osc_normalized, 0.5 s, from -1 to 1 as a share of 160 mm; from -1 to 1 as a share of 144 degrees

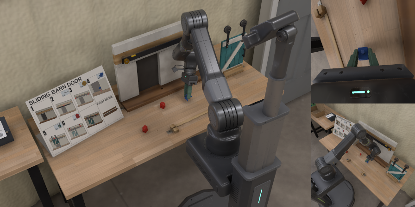R 524 -88 37, -35 30 -89, 91 -9 -39, 27. Base. Camera -846 713 1430, 68 -30 -67, -44 -90 -4

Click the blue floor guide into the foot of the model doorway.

[0.006, 0.011, -0.018, -0.243, 0.037, -0.015, 0.68, 0.000, 0.000, 0.000]
